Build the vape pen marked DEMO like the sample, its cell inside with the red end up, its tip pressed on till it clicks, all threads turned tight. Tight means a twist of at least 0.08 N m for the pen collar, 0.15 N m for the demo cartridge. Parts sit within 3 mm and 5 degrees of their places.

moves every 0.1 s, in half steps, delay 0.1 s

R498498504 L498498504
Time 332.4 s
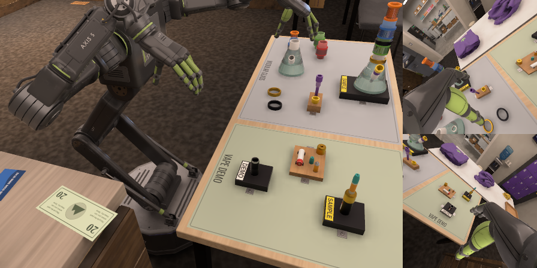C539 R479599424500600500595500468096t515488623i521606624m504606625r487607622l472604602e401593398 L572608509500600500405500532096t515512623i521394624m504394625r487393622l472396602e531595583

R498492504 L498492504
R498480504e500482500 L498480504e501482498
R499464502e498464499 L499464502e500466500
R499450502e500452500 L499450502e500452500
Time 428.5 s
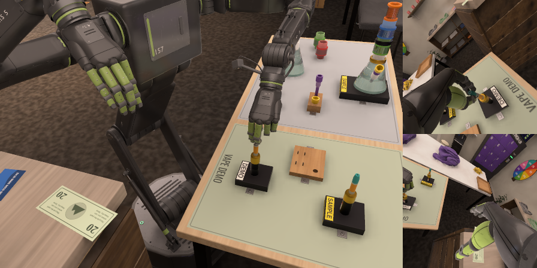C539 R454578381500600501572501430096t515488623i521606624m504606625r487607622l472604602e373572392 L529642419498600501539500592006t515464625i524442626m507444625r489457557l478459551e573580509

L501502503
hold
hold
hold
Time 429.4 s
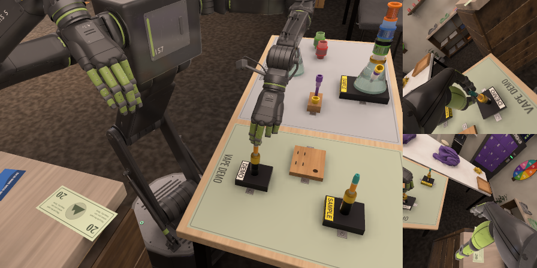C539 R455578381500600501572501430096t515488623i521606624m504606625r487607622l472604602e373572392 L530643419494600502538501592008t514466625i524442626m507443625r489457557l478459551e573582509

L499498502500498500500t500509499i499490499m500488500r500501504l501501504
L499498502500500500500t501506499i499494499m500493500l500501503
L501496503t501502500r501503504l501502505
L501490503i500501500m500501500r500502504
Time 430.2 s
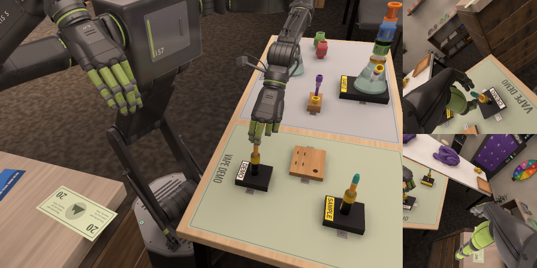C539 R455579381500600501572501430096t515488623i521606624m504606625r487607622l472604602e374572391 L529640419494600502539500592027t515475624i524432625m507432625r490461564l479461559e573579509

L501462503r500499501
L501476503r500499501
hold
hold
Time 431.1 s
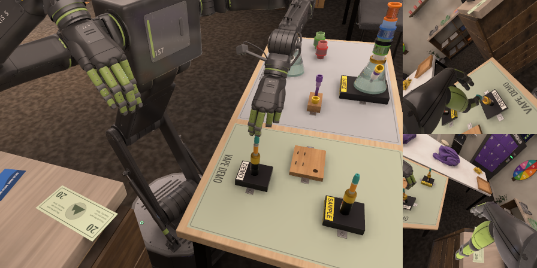C539 R455578381500600501572501430096t515488623i521606624m504606625r487607622l472604602e374572391 L529632419494600502539500592032t533467624i525417626m507423628r490461570l479461561e573576509

Lt519442457i500454477m498439480r493405531l482435536
Lt494452462i500474481m498458476r494412500l481423513
Lt486472478i500488489r499451482l487441486
Lt495490491i500494494m499491491l497474483
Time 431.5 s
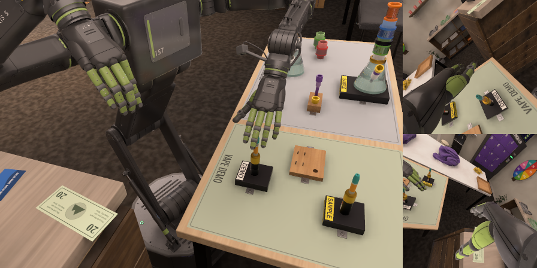C539 R455578381500600501572501430096t515488623i521606624m504606625r487607622l472604602e374572391 L529632419494600502539500592031t563402577i526361601m505352608r482368609l461393598e573576509

Lt495496498i500497497r500491491l500491492
L496510498492498503500t497499501l501496497
L487534490480498506500t496499501i500499499
L481556483465498509500t501501501
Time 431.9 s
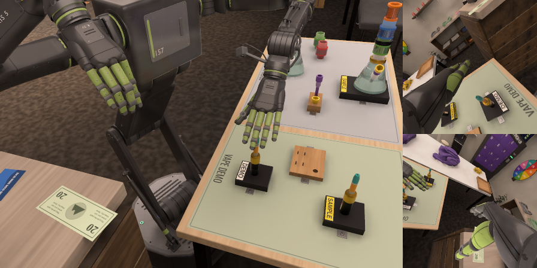C539 R454578381500600501572501430096t515488623i521606624m504606625r487607622l472604602e374572391 L529634418493600498538505592030t557396574i527356597m504347602r482356598l460377585e574577510

L478568479456498511500t501500500i500501500l500499499
L478570481453500512500t499500500i500501501l499499498
L478570486455500513500t499500500
L484562491467498510500
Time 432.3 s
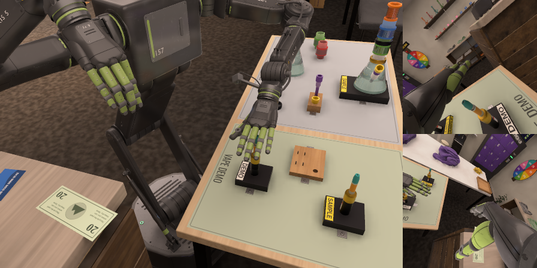C539 R455578381500600501572501430096t515488623i521606624m504606625r487607622l472604602e374572391 L524649412485593467536537586030t557397574i527357597m504347602r482355597l460377585e574594515

L493550497483498503500l500499499
L498534499t499499500
L499524502498500499500t501500500
L499516502t501500500l500499498
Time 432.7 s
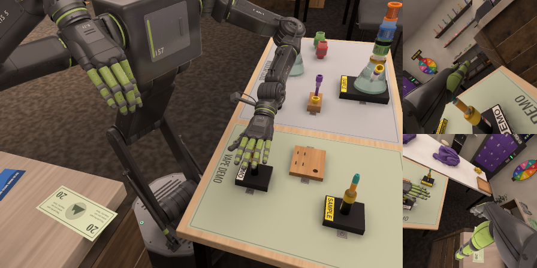C539 R454578381500600501572501430096t515488623i521606624m504606625r487607622l472604602e374572391 L522658410482588456533547582030t556396574i527356597m504347602r482355597l460377585e570610518

L501512503t499500500
L502516505
L500520504l500499499
L500524504
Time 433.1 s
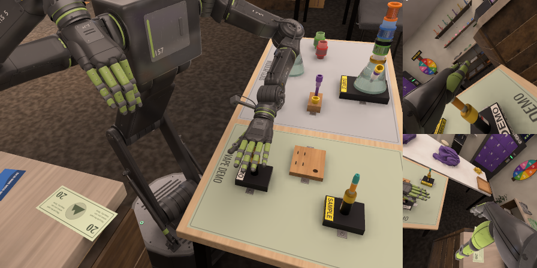C539 R454578381500600501572501430096t515488623i521606624m504606625r487607622l472604602e374572391 L522660410483588456534548581029t555396574i527356597m504347602r482355597l461378587e569611518

L503528503l499498498
L503530503l499498498
L502536505
L502540505
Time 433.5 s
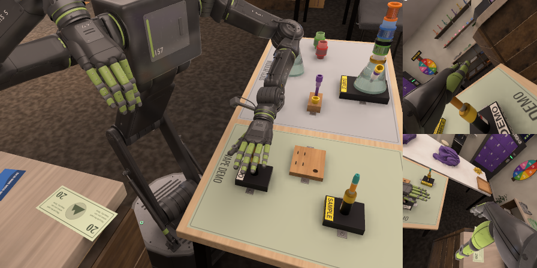C539 R454578382500600500572500430096t515488623i521606624m504606625r487607622l472604602e374572391 L522662410483588455534547581030t555396574i527356597m504347602r482355597l460376584e569611517

Ll500501500
Ll500501501
hold
hold
L501528507
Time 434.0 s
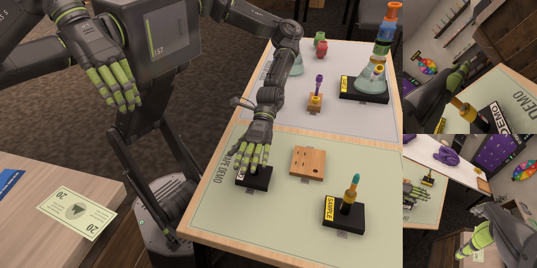C539 R454578382500600500572500430096t515488623i521606624m504606625r487607622l472604602e374572391 L522662410484588456535547581030t555396574i527356597m504347602r482355597l460377584e569611517

L499516506
L500504504
L501492503
L501482503
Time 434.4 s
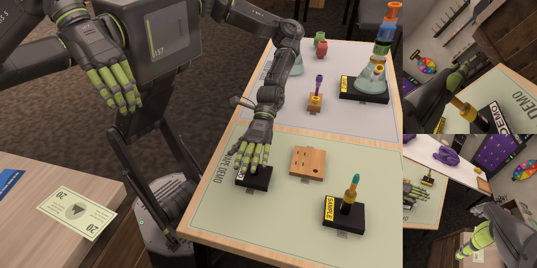C539 R454579381500600501572501430096t515488623i521606624m504606625r487607622l472604602e374572391 L522661410484589457534546582030t555396574i527356597m504347602r482355597l460377585e569611517

L500470504
L499454506
L501440507
L506432516
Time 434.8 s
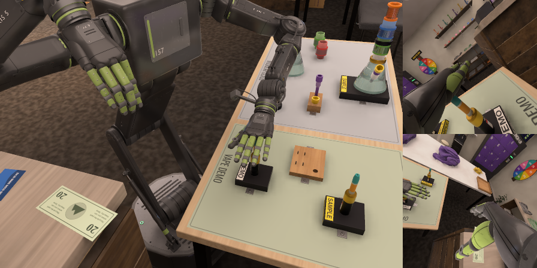C539 R455578381500600501572501430096t515488623i521606624m504606625r487607622l472604602e374572391 L522654411483588456534547582030t555396574i527356597m504347602r482355597l460377585e570609519

L508432526
L509442528
L509456524
L504476515
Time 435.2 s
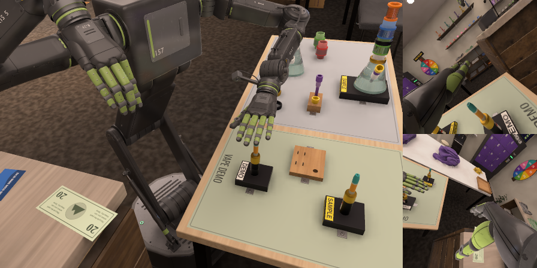C539 R455578381500600501572501430096t515488623i521606624m504606625r487607622l472604602e374572391 L524641415483588456533547581030t555396574i527356597m504347602r482355597l460377585e574601523

hold
L499498502
hold
hold
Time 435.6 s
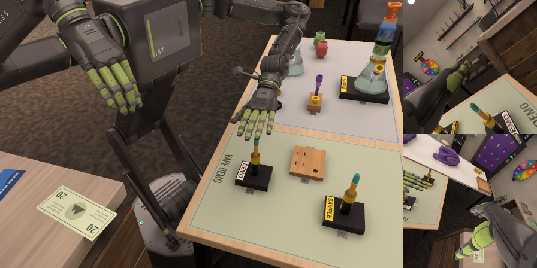C539 R455578381500600501572501430096t515488623i521606624m504606625r487607622l472604602e374572391 L525639416483588456534547581030t555396574i527356597m504347602r482355597l460377585e574598525

hold
hold
hold
hold
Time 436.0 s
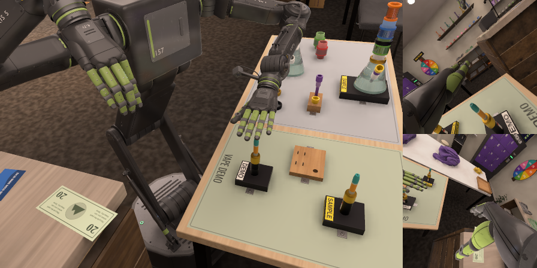C539 R455578381500600501572501430096t515488623i521606624m504606625r487607622l472604602e374572391 L525639416483588456534547581030t555396574i527356597m504347602r482355597l460377585e574598525

hold
hold
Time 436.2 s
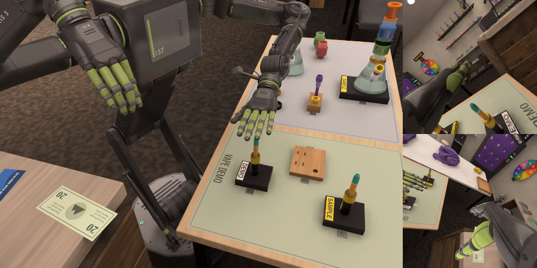C539 R455578381500600501572501430096t515488623i521606624m504606625r487607622l472604602e374572391 L525639416483588456534547581030t555396574i527356597m504347602r482355597l460377585e574598525

hold
hold
hold
hold
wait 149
done
